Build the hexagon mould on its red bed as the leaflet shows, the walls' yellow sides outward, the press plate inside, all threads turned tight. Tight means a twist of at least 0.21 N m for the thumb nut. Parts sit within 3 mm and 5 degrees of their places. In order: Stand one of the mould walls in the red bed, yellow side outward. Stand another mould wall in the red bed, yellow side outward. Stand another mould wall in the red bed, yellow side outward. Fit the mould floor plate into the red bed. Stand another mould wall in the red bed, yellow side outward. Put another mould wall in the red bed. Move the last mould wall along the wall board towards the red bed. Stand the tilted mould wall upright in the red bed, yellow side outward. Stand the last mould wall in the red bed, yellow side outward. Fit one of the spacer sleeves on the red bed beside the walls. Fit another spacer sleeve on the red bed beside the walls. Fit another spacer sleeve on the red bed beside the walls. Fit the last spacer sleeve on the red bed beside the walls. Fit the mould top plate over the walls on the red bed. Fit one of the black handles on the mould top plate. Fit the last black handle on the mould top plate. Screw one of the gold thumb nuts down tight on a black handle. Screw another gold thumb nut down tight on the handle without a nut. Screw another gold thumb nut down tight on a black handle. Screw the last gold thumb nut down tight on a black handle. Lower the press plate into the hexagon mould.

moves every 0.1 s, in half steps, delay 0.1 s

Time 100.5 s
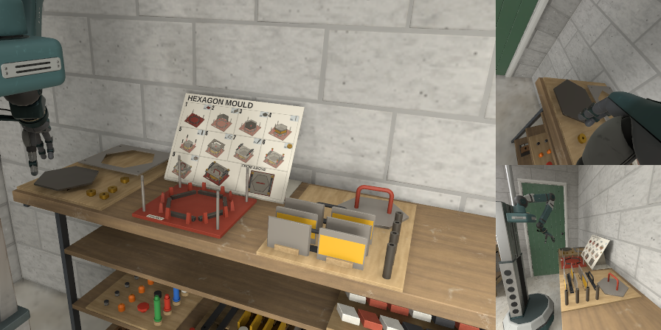C520 R372595500500600500479500598096t515488623i521606624m504606625e372465514

hold
B495500496
B484500486
B468501472
R499498494 B454502460
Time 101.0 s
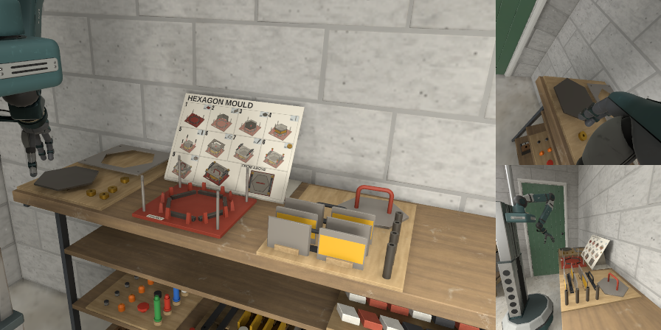C520 R372596496499600500483500599096t515488623i521606624m504606625e374465509

B445502452
B440503450
B442503450
B449502456
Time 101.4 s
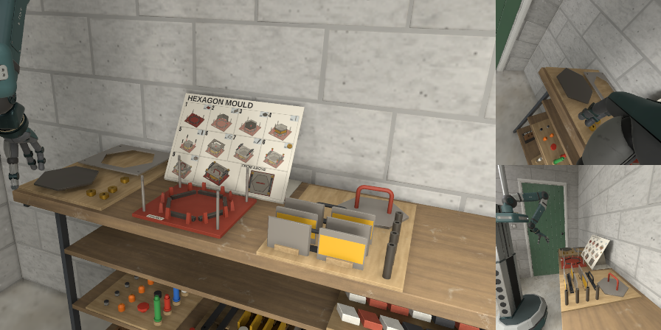C520 R372595475500600500497500600096t515488623i521606624m504606625e376465489

R502500501 B460501467
B475501479
B492500489
R502502504 B507500489
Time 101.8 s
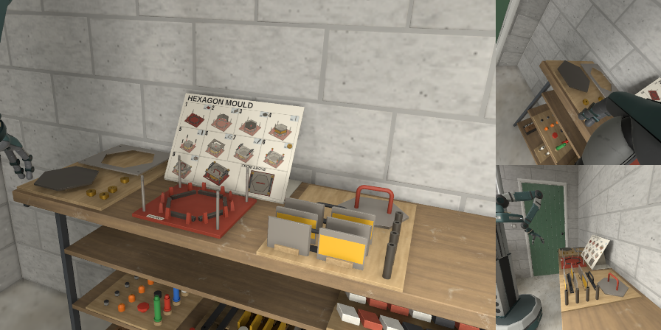C520 R371595465500600500504500600096t515488623i521606624m504606625e376465479

B519500477
B529499461
R503500502 B539498447
B547498436
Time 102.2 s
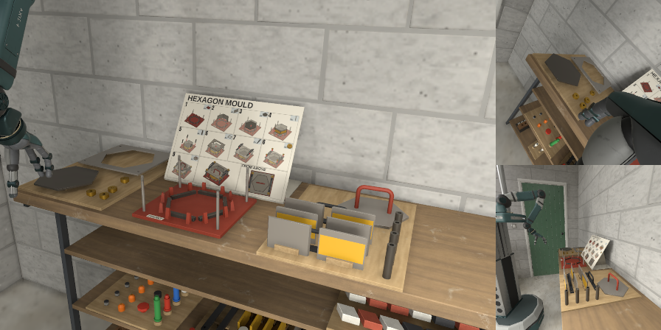C520 R386595473500600500514500599096t515488623i521606624m504606625e392465485

B553497429
B557496423
B559496420
R502500497 B558496422
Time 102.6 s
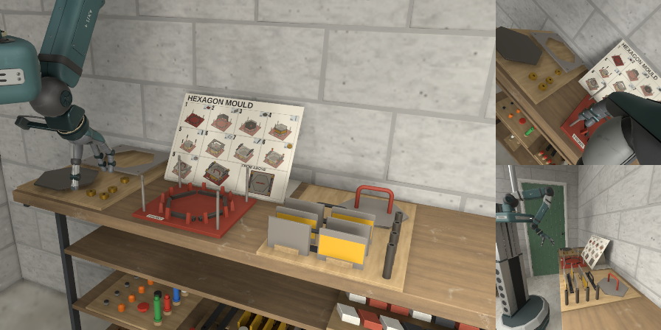C520 R419595483500600500534500594096t515488623i521606624m504606625e427465494

B556496425
B552496431
B545497440
B536498452
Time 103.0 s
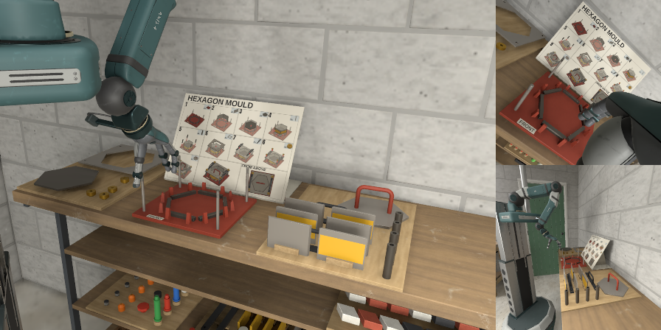C520 R453596486500600500553500585096t515488623i521606624m504606625e462465495

B527499466
R496498499 B516499480
hold
R496498499
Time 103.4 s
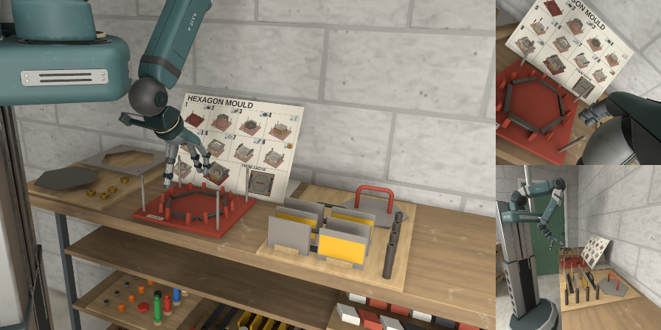C520 R464596485499600500558500581096t515488623i521606624m504606625e474465494

hold
hold
hold
hold
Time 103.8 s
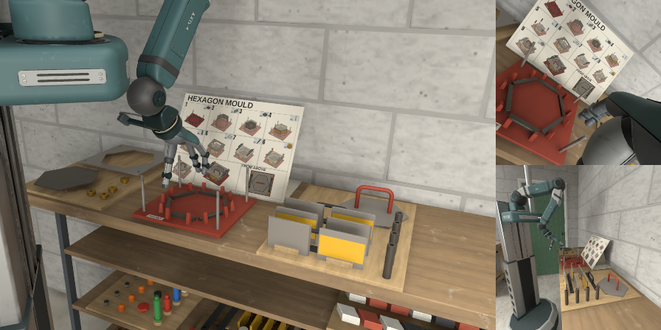C520 R463595485500600500558500582096t515488623i521606624m504606625e474465494

hold
hold
Rt511507502i500505498m500502500
Rt543533499i502515493m500510498
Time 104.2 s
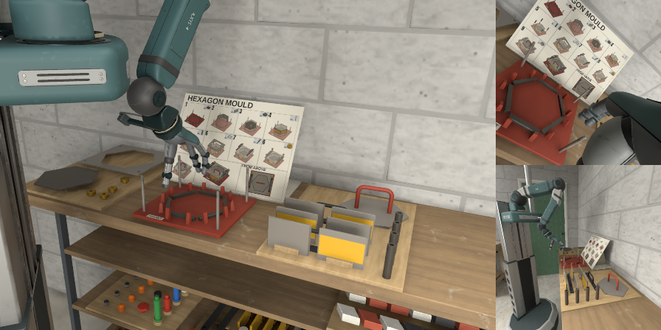C520 R463595485500600500558500581096t517489624i521607624m504607625e474465494

Rt559563483i504530481m500524494
Rt544585463i505529479m500538483
Rt500586453i504523479m500534480
Rt483555467i502510489m500517488
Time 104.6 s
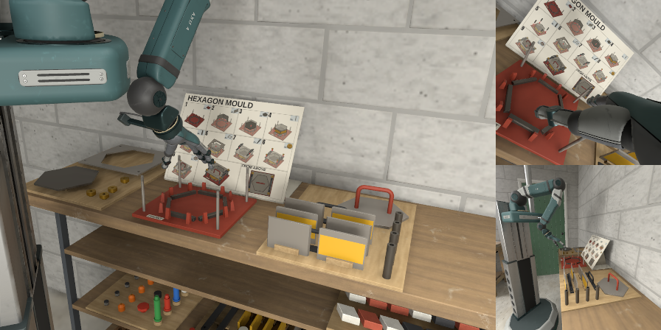C520 R463595485500600500558500581051t579576590i526638603m504645611e474465494

Rt483524486i501503496m500508492
Rt490507498i500498501m501501498
Rt497501500i498477512m501487509
Rt501498502i497455509m501459516
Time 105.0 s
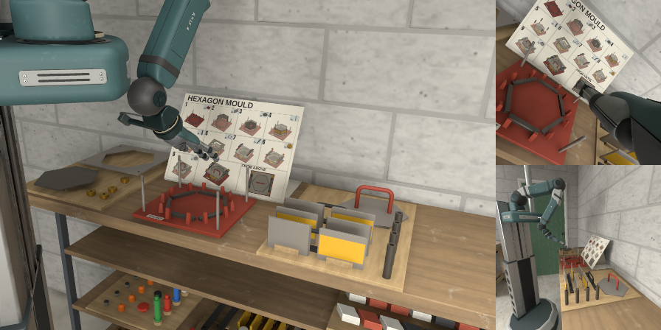C520 R463595485500600500558500581025t560601577i526634607m505647607e474465494

Rt503496503i497451501m500447510
Rt503497502i499466491m500451496
Rt500499501m500473492
Rt503498500i500494496
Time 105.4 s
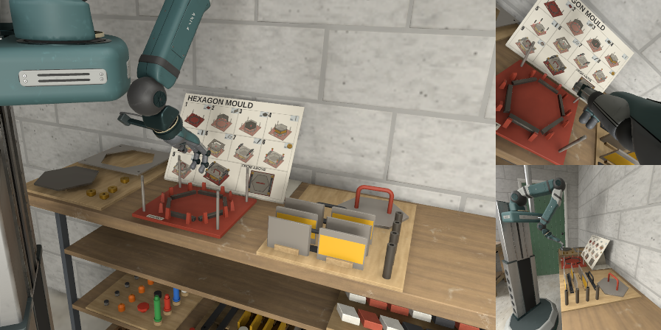C520 R463595485500600500558500581000t562598579i523582606m505587613e474465494

Rt502498501m500497498
R504500505i499490495m500488494
R550498563497500500500i500493495m500492494
R610494633493498500500t499501500i500493496m500492495
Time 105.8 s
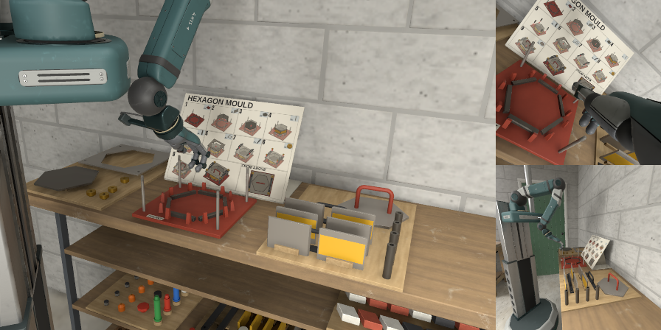C520 R466596489500600500558501582000t564596580i523574601m505577607e474462493

R623490619487498500500t498501499i500494496m500493496
R597490544480496500500i500493496m500492495
R572494482476496502500t501499500i500498499m500498500
R565496464476494502500
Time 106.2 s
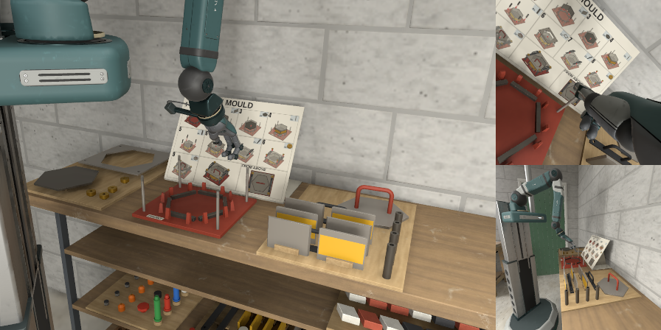C520 R487594502499599487556511582000t562597579i523567597m505569602e476450485

R546498472483496502500m500502502
R521500489492498501500
hold
R500498497
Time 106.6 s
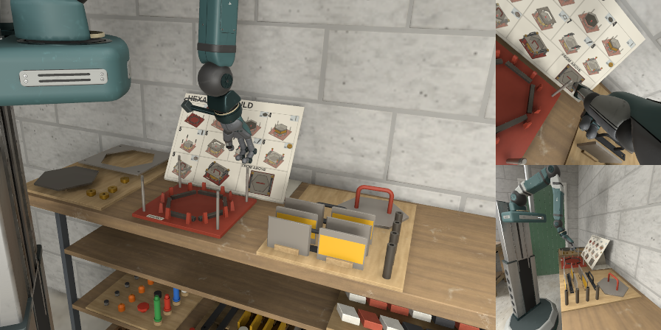C520 R493594499498598479554519582000t564596580i523569598m505571605e479449481

Rt504496501
Rt503491505
Rt504490505
Rt518478508
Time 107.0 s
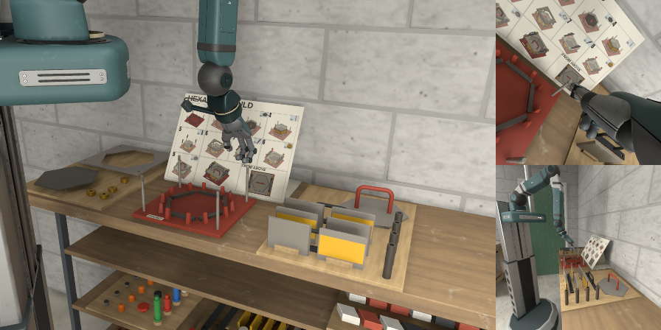C520 R493594498498598479554518582000t567589584i523569598m505571605e479449481

Rt526468507
Rt524466505
Rt513469505
Rt505471507
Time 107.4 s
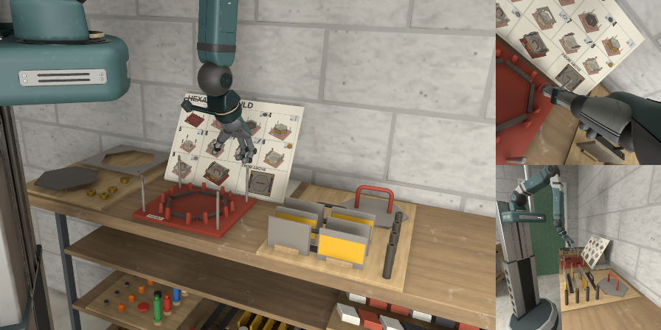C520 R493594498498598479554518582003t594552592i523569598m505571605e479449481

Rt503472505
Rt500473504
Rt494475506
Rt492475505
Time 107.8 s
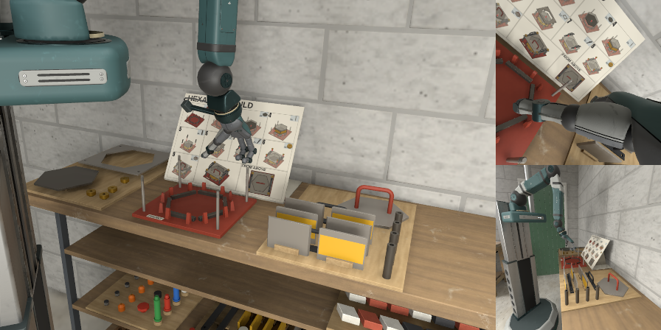C520 R493594498498598479554518582036t594519599i523569598m505571605e479449481

Rt493474502
R503500500t493479501
R522502491490496503500t492486503
R549502482481494506500t487492507
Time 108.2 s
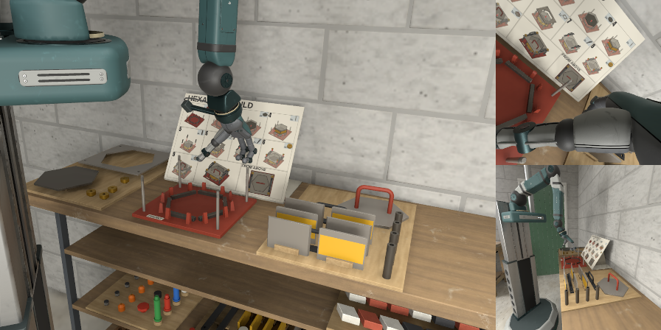C520 R494594498498597477553521582063t584492603i523569598m505571605e480449480

R571500479474492511500t485495508
R582500482475490513500t485497508
R587502488475488516500t484498508
R589502495477488517500t482498507
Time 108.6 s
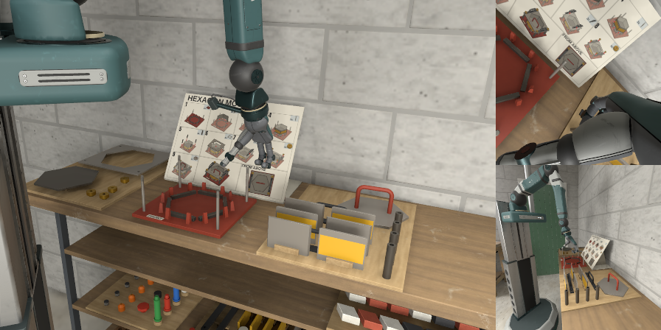C520 R509594493492591460545539580068t565487613i523569598m505571605e486450475

R597500501478488519500t482499506
R601502506481488518500t482499505
R591512509484490518500t481500504
R576522510489492514500t481500504
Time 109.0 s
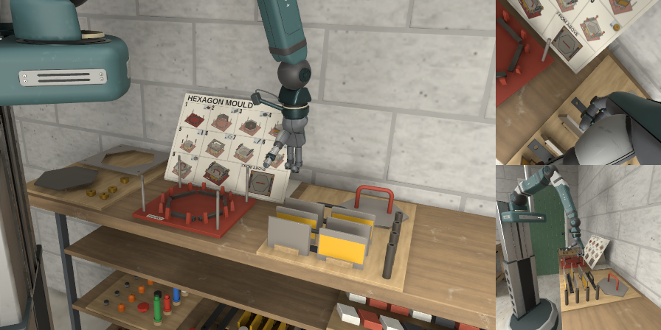C520 R529595494484583447532555577069t541486620i523569598m505571605e493460472

R554532508493494510500t480501503
R536542505495494506500t480501501
R519542502
R509538502
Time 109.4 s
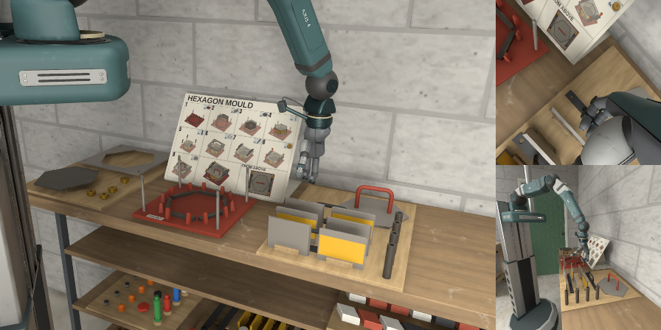C520 R537602495481580443525560576068t517487623i523569598m505571605e497474472

R502522501500500500500
R500510500
hold
hold
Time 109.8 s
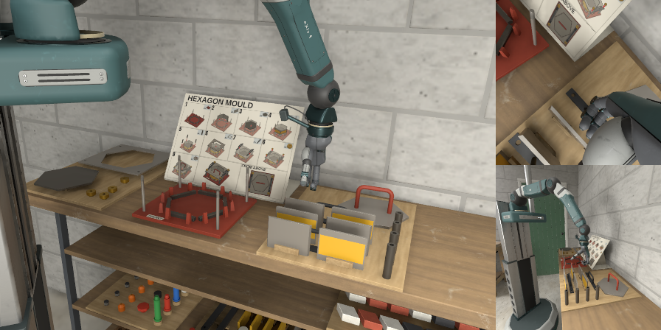C520 R537606495481580443525560576068t515487623i523569598m505571605e498477473

hold
Rt500517502
Rt499526503
Rt499536503
Rt500532500
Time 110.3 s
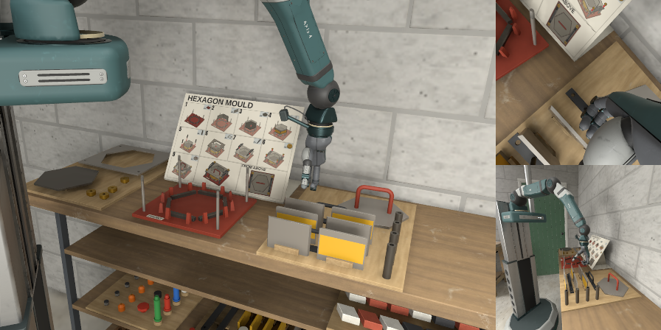C520 R537606495481580443525560576044t514512626i523569598m505571605e498477473

Rt501525498
Rt501514498
hold
hold
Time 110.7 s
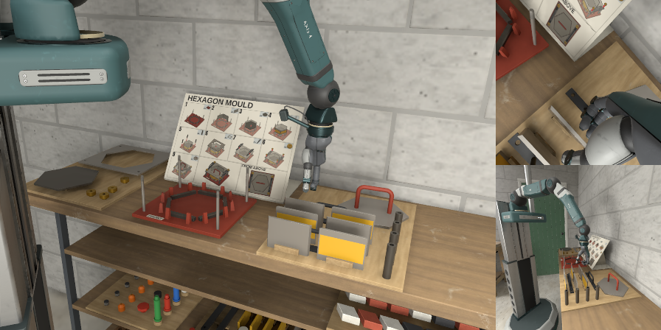C520 R537606495481580443525560576019t515536624i523569598m505571605e498477473

hold
R494512501
R490524500
R487538500
R490546500
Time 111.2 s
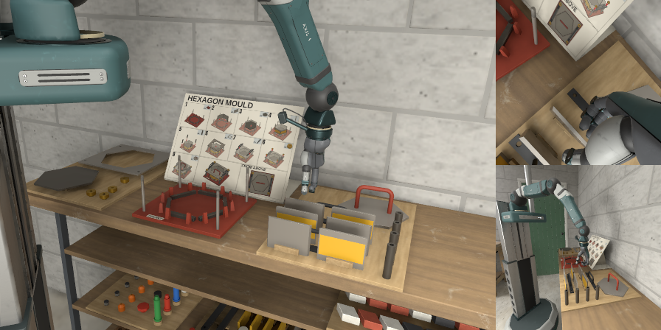C520 R536609495481580443525560576019t515536624i523569598m505571605e498480473

R493548500
R497544500
R498534496
R499522494
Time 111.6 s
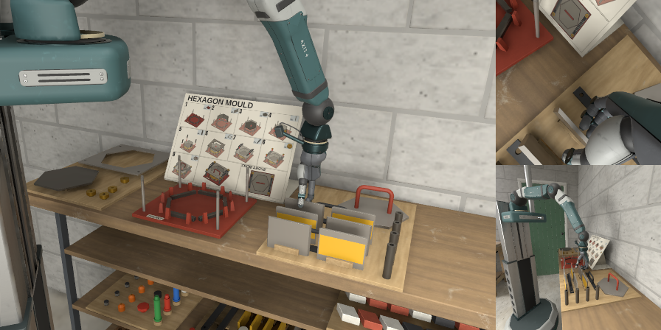C520 R535618495481580443525560576019t515536624i523569598m505571604e498488474

R499510494
hold
hold
hold
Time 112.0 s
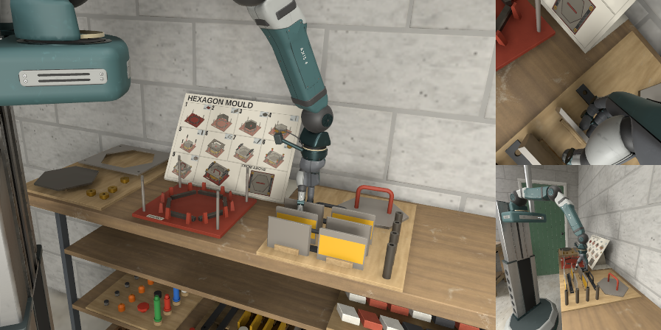C520 R535620495481580443525560576019t515536624i523569598m505571604e498489474

Rt503517494
Rt503518493
Rt503518492
Rt504517490
Rt504516489
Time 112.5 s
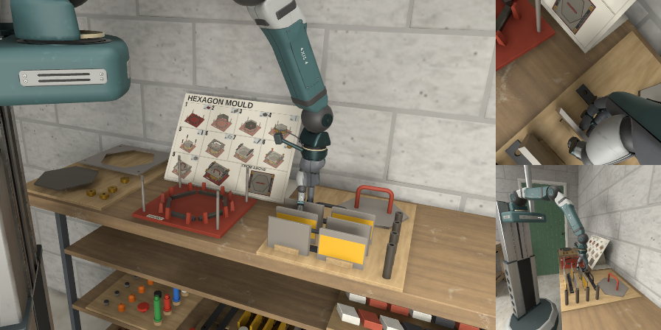C520 R535620494481580443525560576000t518555617i523569598m505571604e498488474

Rt504515489
Rt504515488
hold
Rt503514489
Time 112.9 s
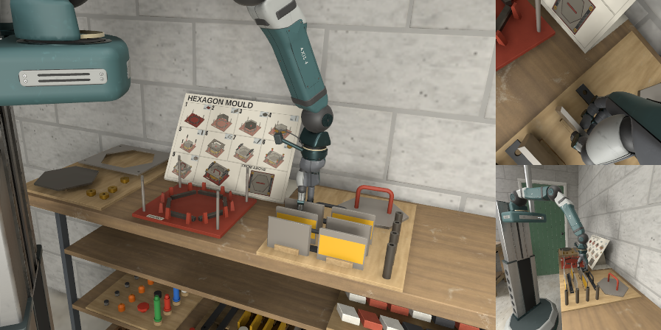C520 R535620494481580443525560576000t519558615i523570598m505573604e499488473

hold
hold
R500488500
R500474500
R500460500
